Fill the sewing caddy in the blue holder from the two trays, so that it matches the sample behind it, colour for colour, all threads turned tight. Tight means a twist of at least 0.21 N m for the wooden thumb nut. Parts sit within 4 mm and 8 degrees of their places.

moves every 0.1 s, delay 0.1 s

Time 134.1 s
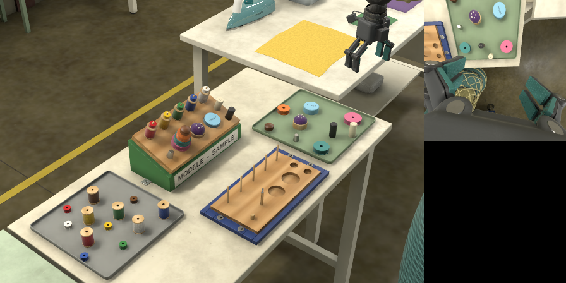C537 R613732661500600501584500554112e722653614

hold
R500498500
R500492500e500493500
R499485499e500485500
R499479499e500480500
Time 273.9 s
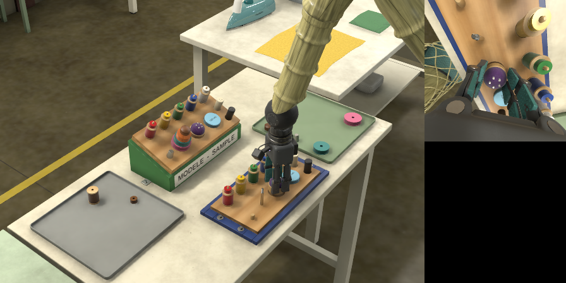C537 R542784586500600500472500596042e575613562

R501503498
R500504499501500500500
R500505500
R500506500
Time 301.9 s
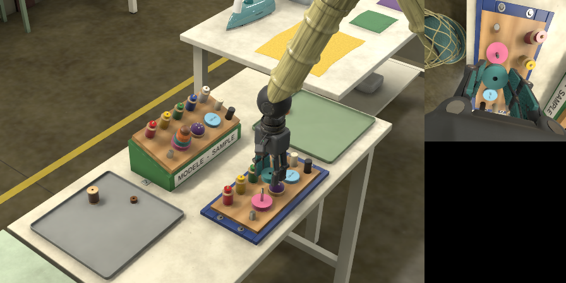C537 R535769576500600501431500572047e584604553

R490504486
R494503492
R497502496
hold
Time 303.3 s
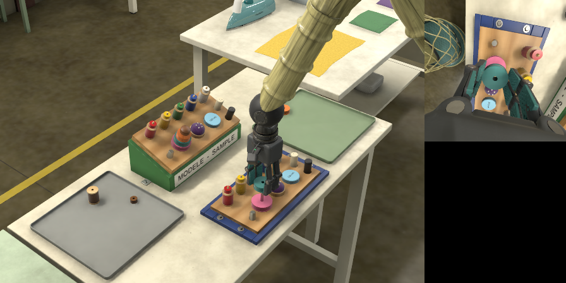C537 R530771571500600500431500572047e580607549

R500504500
R500505500
R500507500
R500510500
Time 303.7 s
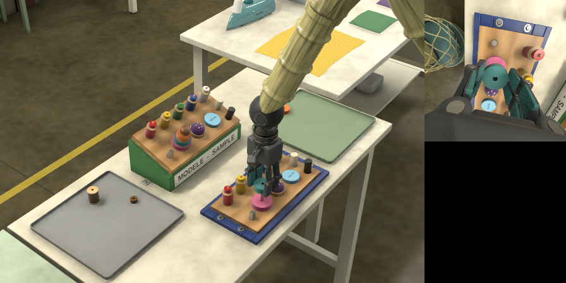C537 R531773571500600500431500572047e579608550

R500515499e488510503
R500519499e486512504
R500517500e488512505
R501513500e491509505
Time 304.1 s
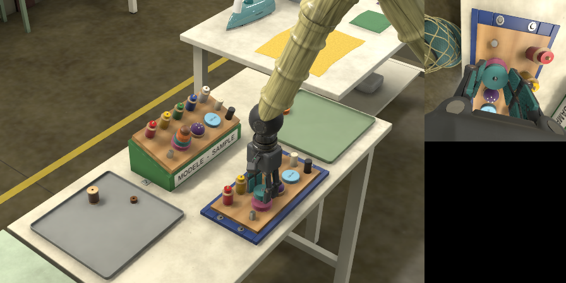C537 R530780571500600500431500572047e574612551

R501508500e494506503
R500504500e497503501
Re499501501
hold
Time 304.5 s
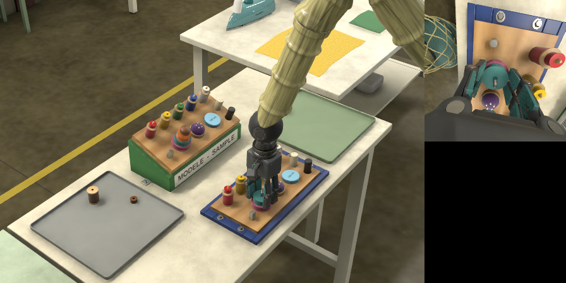C537 R530784571500600500431500572047e571615553

hold
hold
R501500499500500500510
R501500499500500500509
R500500500
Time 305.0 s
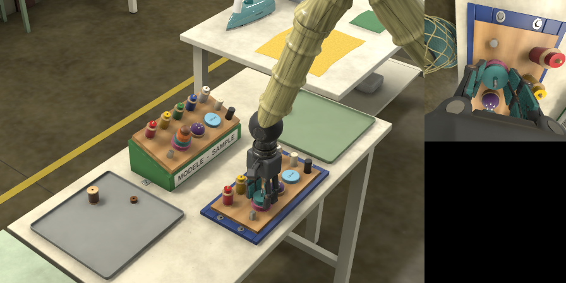C537 R531784571500600500431500572047e571615553

hold
R500496500
R500490500
R500480499
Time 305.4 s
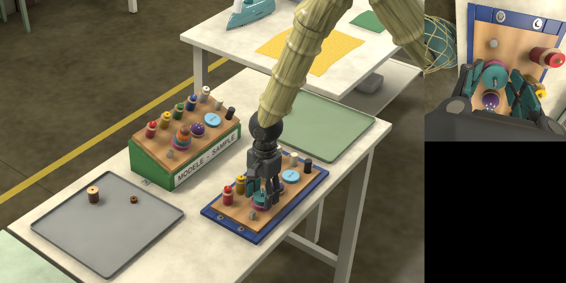C537 R531783571500600500431500572056e572614553

R500471499
R503472511
R507482532500502499500e515490516
R509492548e510496528
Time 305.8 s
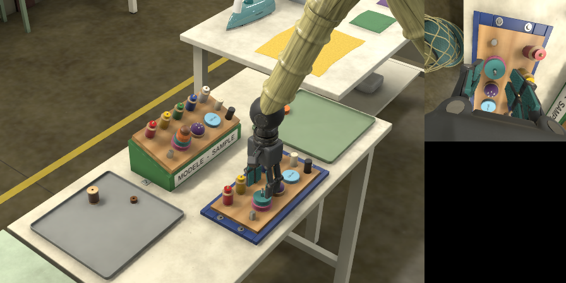C537 R531773573500600500431499572056e580608551

R510497553499502500500e508499533
R511497552500503500500e507500533
R512497550501503500500e507502532
R511498551501502500500e507503531
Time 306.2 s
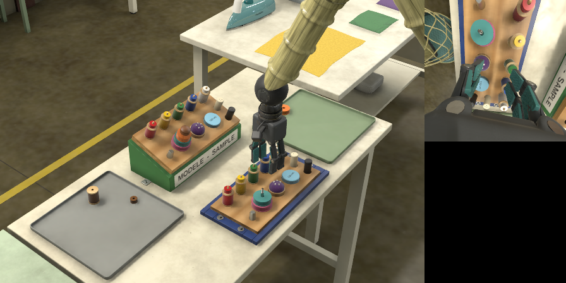C537 R536770595500600499434501575056e584607566

R510500552501503500500e507505530
R511500552501503500500e507505530
R511499551501503500500e508506530
R511499551501502500497e508507529
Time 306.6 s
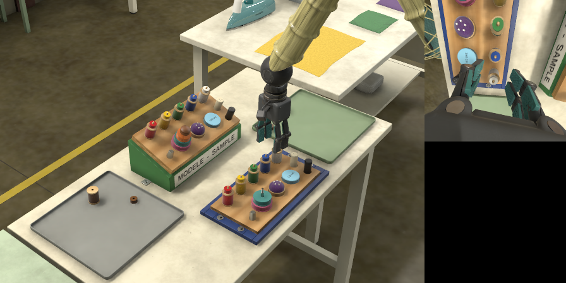C537 R541770618500600499437500578056e588608580

R511500552501502500500e508508529
R510500552501503500500e507509529
R510501551e507510528
R511502551501502500500e507512528
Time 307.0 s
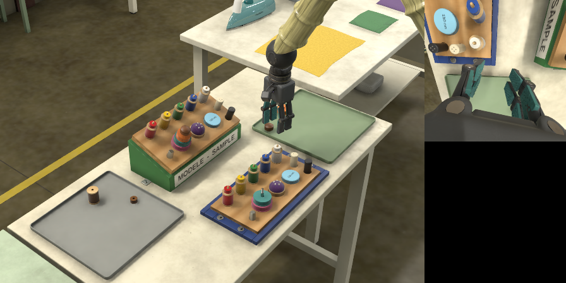C537 R546769642500600500440500580053e593612595

R511503551501503500500
R511505551501503500500
R511507550500503500500
R510510550501503500500
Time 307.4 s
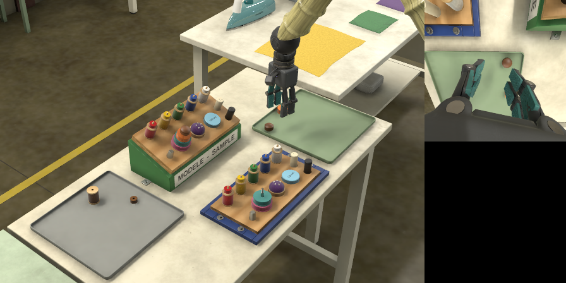C537 R551771664500600500443500582053e597618608

R510513548501502500500e502522528
R509516541501502500500
R507519532501502500500
R505519522
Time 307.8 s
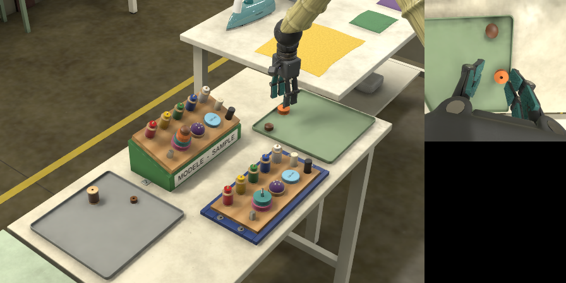C537 R556777686500600499446501584053e599627622

R502516512501501501500
R501512504
R500507500
R500503499
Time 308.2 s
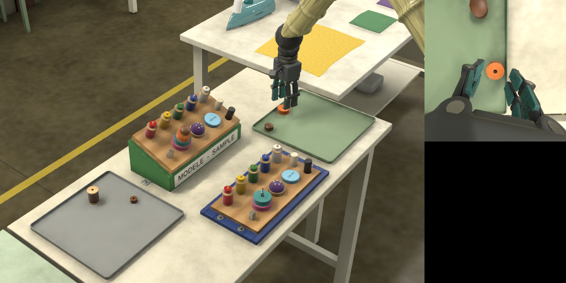C537 R557785693500600500448500585053e599634628

hold
hold
hold
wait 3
R500499499
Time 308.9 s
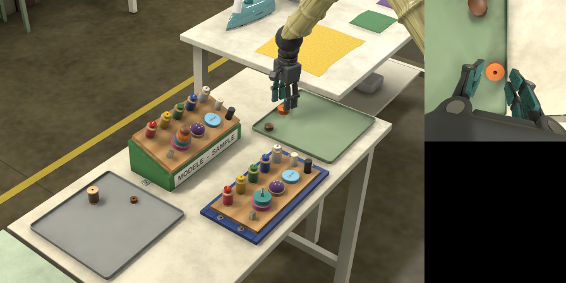C537 R557786693500600500448500585053e599635628

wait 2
R500505498
R500511498
R500510499
R500505500
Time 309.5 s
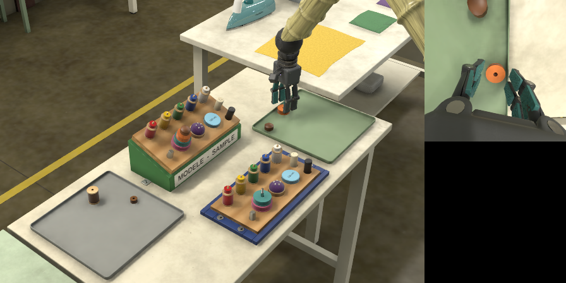C537 R557788692500600500448500585053e598636629

hold
hold
R500499499500500500460
R500500499500500500460
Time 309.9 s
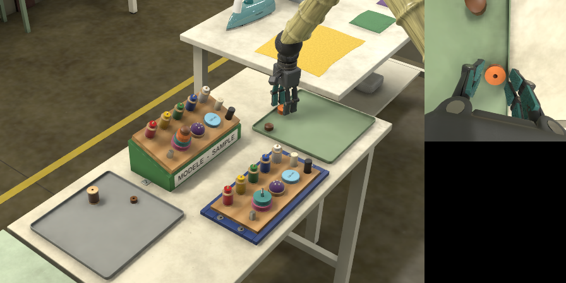C537 R557789692500600500448500585053e598637630

R500499499500501500460
R500499499500500500461
R500498499
R500493499
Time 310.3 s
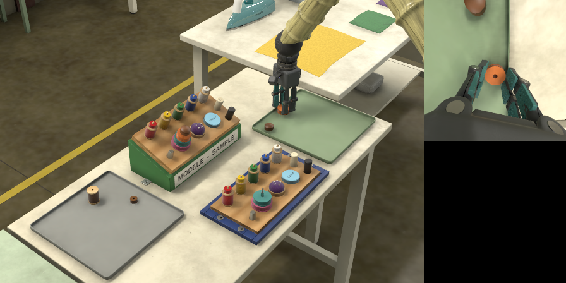C537 R557790692500600500448500585039e597637630

R500485499
R499476495
R498470489
R496469477e498475474
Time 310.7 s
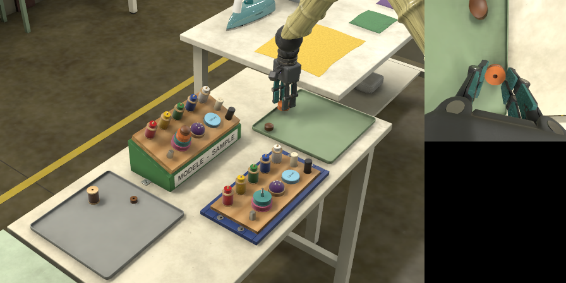C537 R557784692499600500448500585039e599633627

R493470464500500499500e495472467
R491475456e495473465
R490481452e494477467
R490487451e494480468
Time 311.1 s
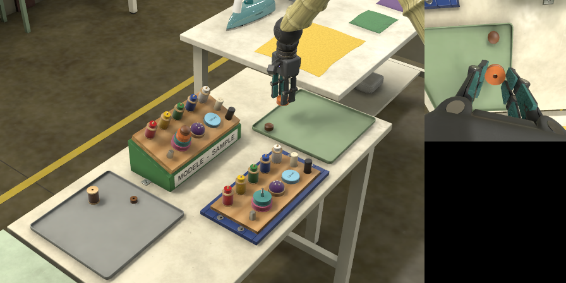C537 R554771678500600501448499585039e598621614

R490491451e493483469
R490493451e493486469
R489494450
R489496449
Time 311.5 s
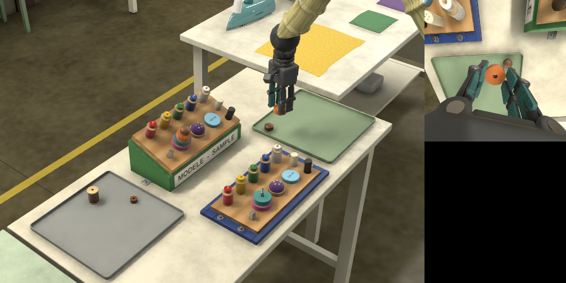C537 R549767656500600501448499585039e595613599

R489498449
R490499450
R490499450
R489499450e491493468
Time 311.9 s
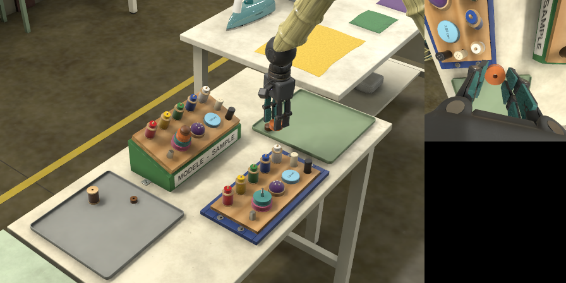C537 R544766634500600501448499585039e591608585

R489500449e491494466
R490501449e493495468
R490500450e494496469
R490500451e494496468
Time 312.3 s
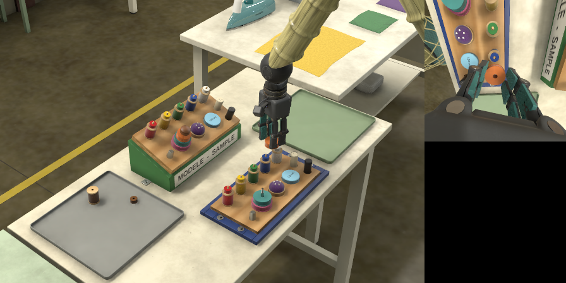C537 R539766611500600501448499585039e587606570

R490501451
R490502451
R490502453
R491502459
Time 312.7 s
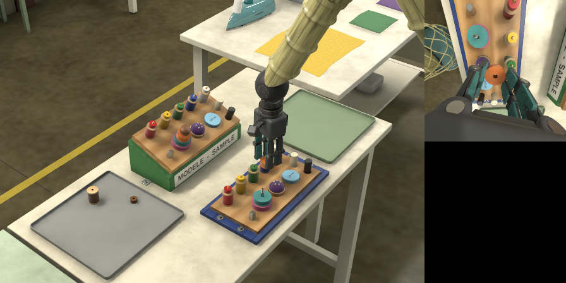C537 R535767589500600501448499585039e584605555

R493502466
R495503476
R496503483
R498503490
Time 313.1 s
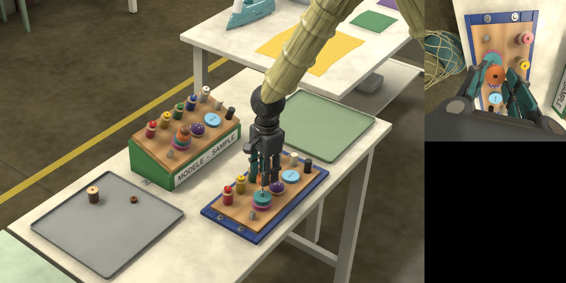C537 R531768574500600501448500585039e582605545

R499502495
R500501498
hold
R500500500
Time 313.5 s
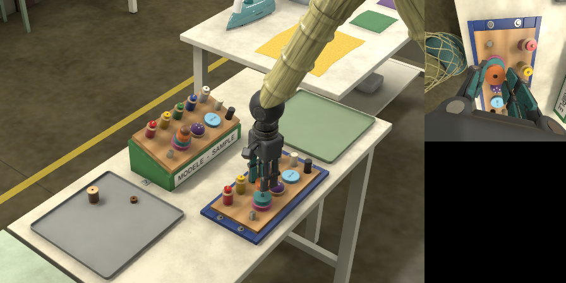C537 R531769571500600500448500585039e581606544

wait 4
R500500501
hold
hold
hold
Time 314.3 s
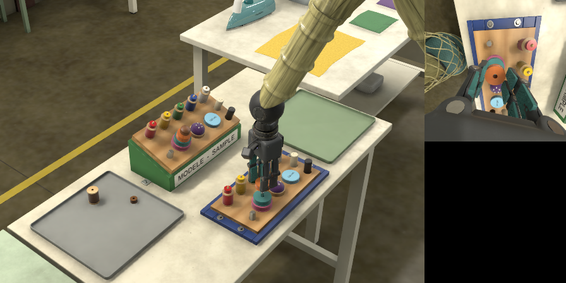C537 R531769571500600500448500585039e581606544

R500501499
R500503499500500501500
R500504499e497502501
R500505500e496503500
R500508500e494505503
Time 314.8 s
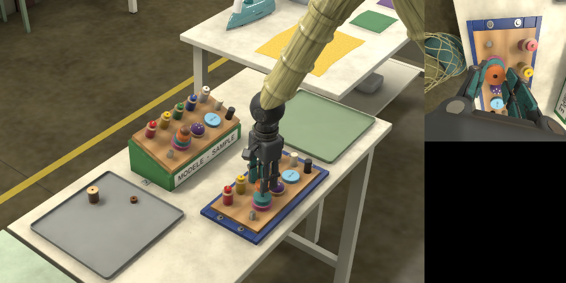C537 R531770571499600500448500585039e580606545

R500511500e492507505
R500512500e491508505
R500512500e491508505
R500509499e493506504
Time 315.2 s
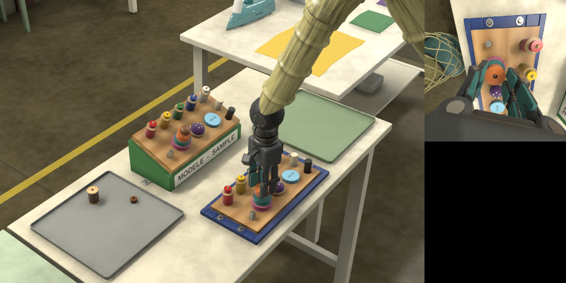C537 R530775571499600500448500585039e577609546

R501505499e496503503
R501502500e499501501
Re500501500
hold
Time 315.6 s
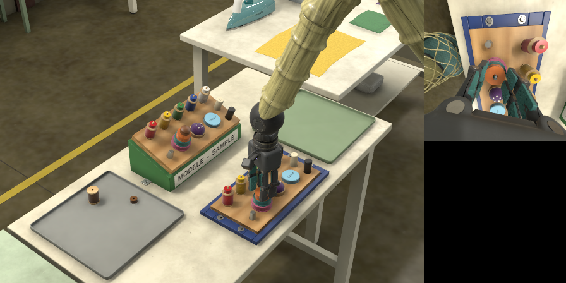C537 R531777571499600500448500585039e575611547

hold
R500500500500500500510
R500500500500500500509
hold
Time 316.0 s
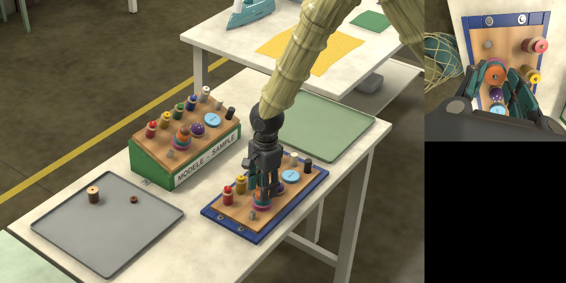C537 R531777571499600500448500585048e575611547

hold
R500499499
R500493499
R500486502
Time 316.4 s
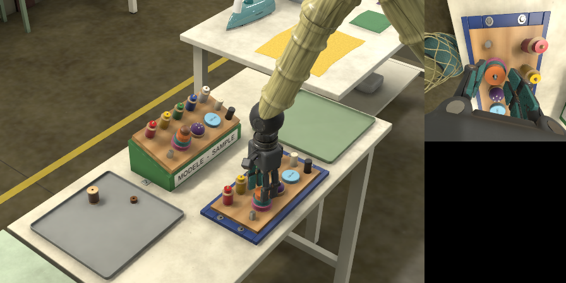C537 R530777571499600500448500585048e575611547

R502484511500499500500
R503486523500497500500
R504491537500495500500
R506495548500494500500
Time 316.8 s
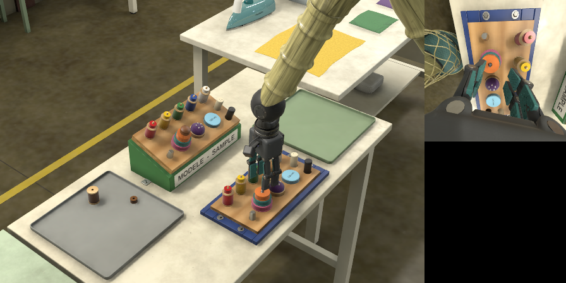C537 R531771578499600500445500584048e580607549

R507497553500494500500e506501538
R506498553500493500497e505503536
R506498552501493499500e506504536
R506499553501494499500e507505536
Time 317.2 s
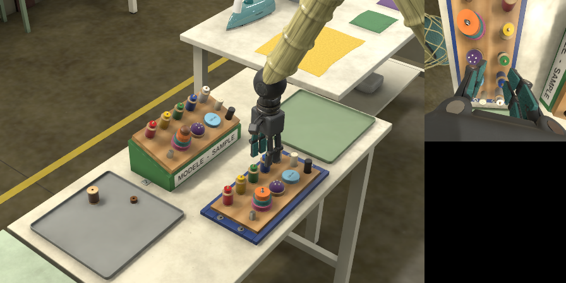C537 R534769601499600499437500578045e584607567

R506500553501494500500e508506535
R507500553501493500497e509507535
R506500552501493500500e509509535
R506502552500494500500e509510535
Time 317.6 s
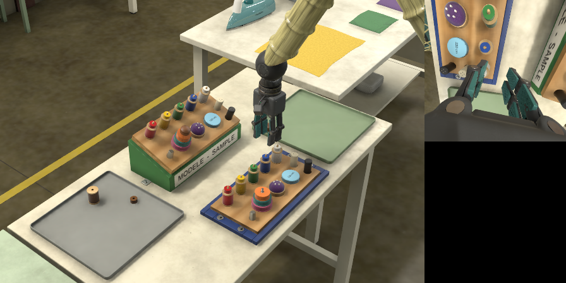C537 R537769625500600500429500571042e588610584

R506504552500494500500
R506507552501493500500
R506510551501494500500
R506513547501494500500
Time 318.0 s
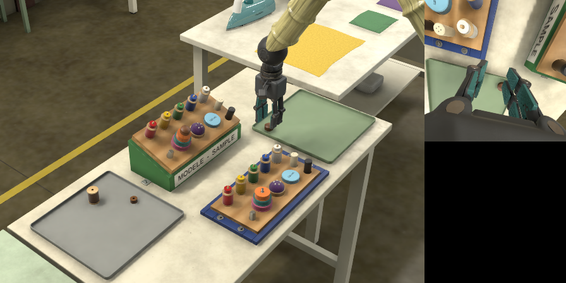C537 R540772649500600499423500563042e593616601

R505517538501495500500
R503519528501496500500
R501518516501497500500
R501515507501497501500
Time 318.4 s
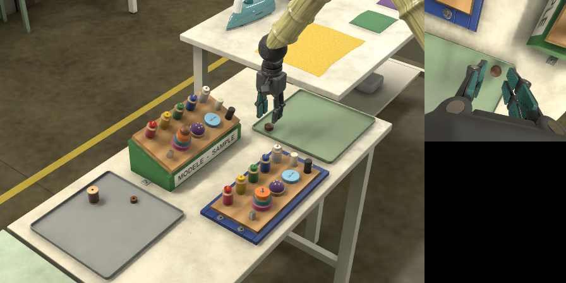C537 R542780665501600499418501557042e594625615

R501510502
R501505500e495504500
R500502499
R499500499
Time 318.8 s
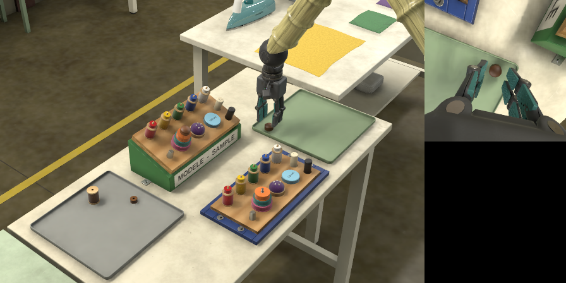C537 R543784666500600500417500556042e593628618

hold
hold
R500504499
R500508499
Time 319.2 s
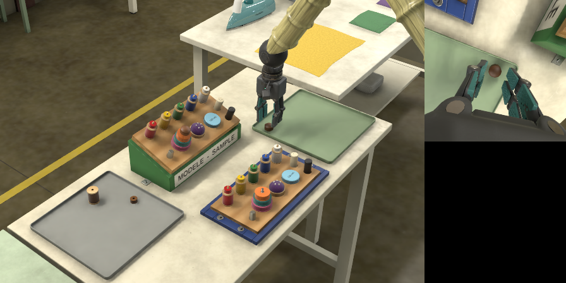C537 R543784666500600500417500556042e593628618

R501510499
R501510499
R500507499
R499503499
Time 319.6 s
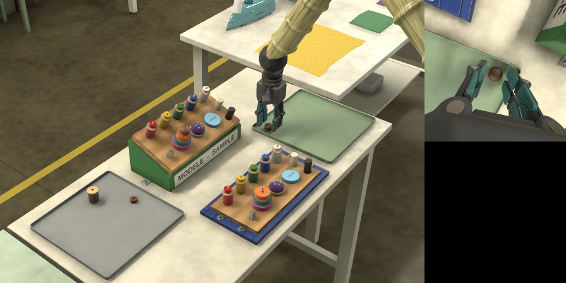C537 R543789666500600500417500556042e591631619

R500501499
hold
hold
R500499499500500500460
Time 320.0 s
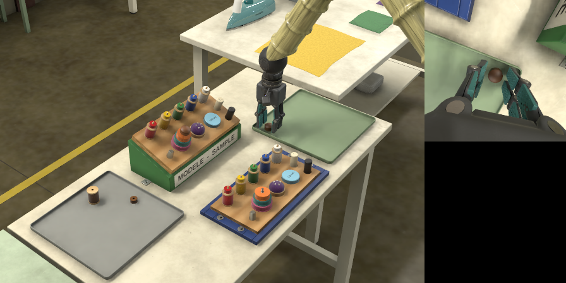C537 R543790666500600500417500556042e591632620

R500499499500500500460
R500499499500500500461
hold
R500498500
R500492500500499500500
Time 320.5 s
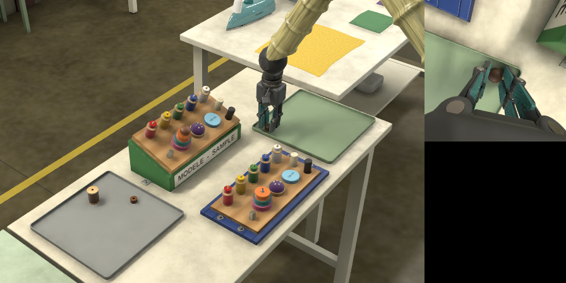C537 R543790666500600500417500556027e591632620

R500485498500497500500
R499476494500493500500
R499469487500489500500
R498466475500486499500
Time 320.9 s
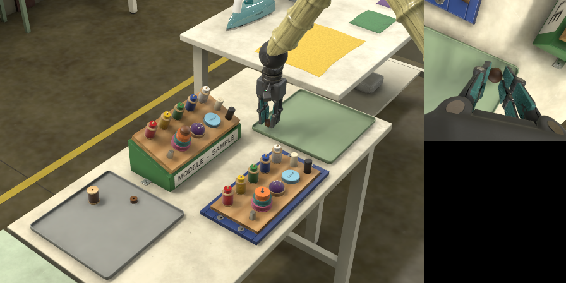C537 R542783665499600500414500551027e594628618

R496467462500483499500
R494474453500482500500e507475474
R494481449500482500500
R494488448499482499500
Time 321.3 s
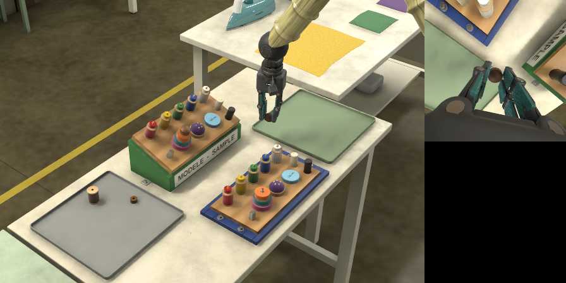C537 R541770650499600501404499528027e599616608

R494492448499482499500
R493496446499482500500
R493497445499482500500
R494498445499482500500e495492479
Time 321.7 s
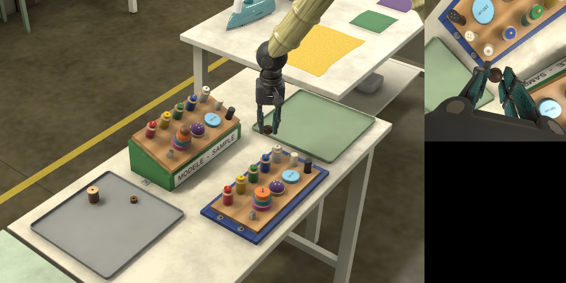C537 R538766627500600501400500501027e599609598

R494500446499482500500
R493501446499482500500
R493501446499482500500
R494501447499482500500
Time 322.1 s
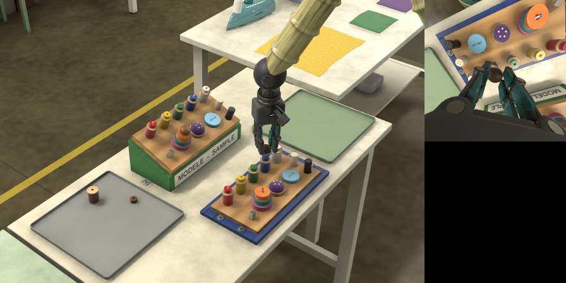C537 R534766602500600501404501473027e596606588

R494501449499483500500
R495502456499485500500
R495503464499488500500e492500484
R497504473499491500500e492501487
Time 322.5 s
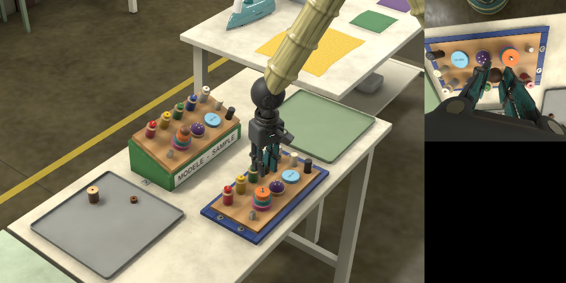C537 R532767580500600501414501449027e592605579

R498504481499494500500e494502493
R499503489500496501500e496502498
R499503495e497502500
R499501498499499500500e498501501
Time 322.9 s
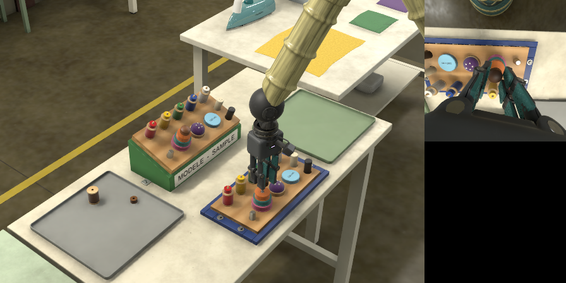C537 R531768571500600501420501440027e589606574

R500500500e500501501
R500500500500500500500
hold
hold
